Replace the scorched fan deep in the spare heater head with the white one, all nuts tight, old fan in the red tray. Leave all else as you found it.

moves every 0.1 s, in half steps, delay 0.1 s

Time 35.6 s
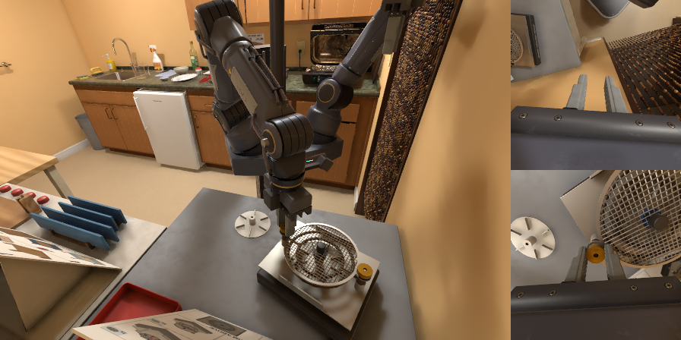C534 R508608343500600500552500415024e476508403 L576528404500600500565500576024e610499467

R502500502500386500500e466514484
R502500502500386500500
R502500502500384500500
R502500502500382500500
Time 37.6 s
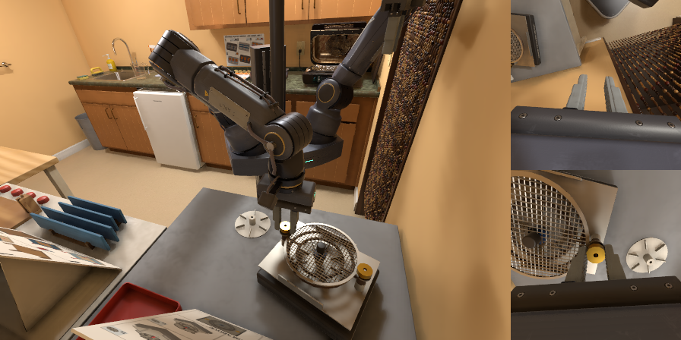C534 R508607343500600500408500539024e453522392 L576528404500600500565500576024e610499467

R502500502500500498510
hold
hold
hold
hold
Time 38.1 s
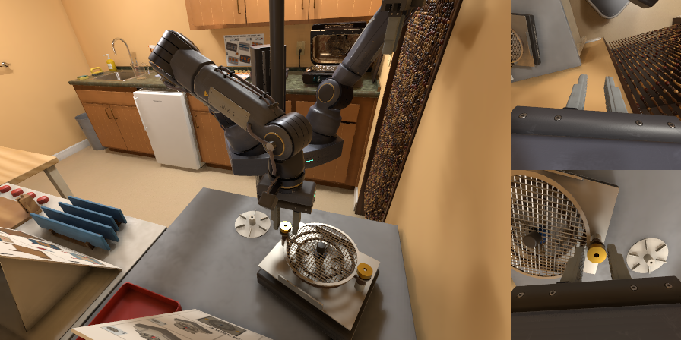C534 R508607343500600500408500539034e453522392 L576528404500600500565500576024e610499467

R498498504
R498498504500516500500
R498498502500542500500
R500498502500572500500
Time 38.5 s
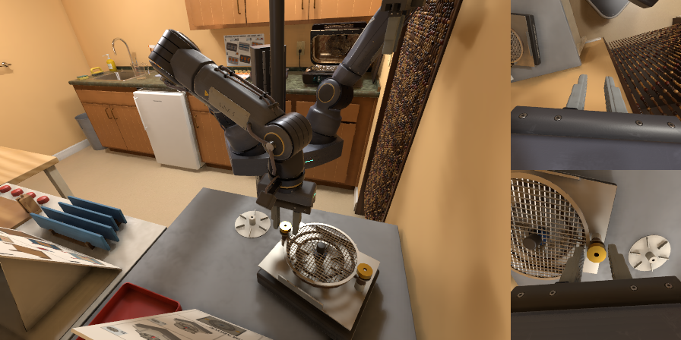C534 R508608343501600500411500546034e453522392 L576528404500600500565500576024e610499467

R500498500500598500500
R500498502500610500500
R498498502500614500500e519486506
R498498502500616500500
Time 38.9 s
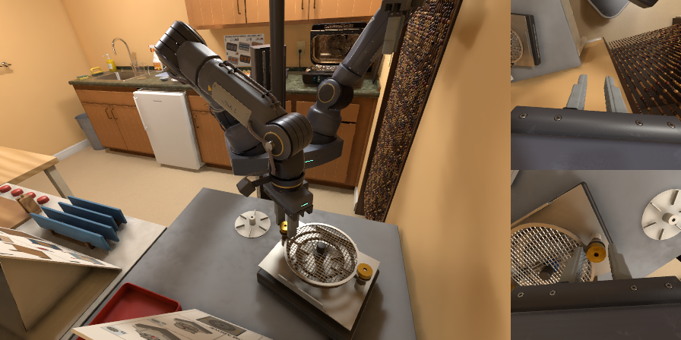C534 R508607343500600500462500592034e457519394 L576528404500600500565500576024e610499467

R498498502500616500500
R500498502500614500500
R500500502500614500500
R500500502500616500500
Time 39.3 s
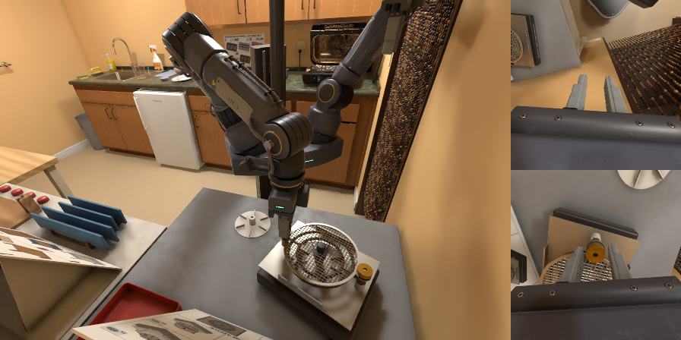C534 R508607343500600500543500590034e461515396 L576528404500600500565500576024e610499467

R500498502500616500500
R500498502500616498500
R498498502500614498500
R498498502500616500500e521492508
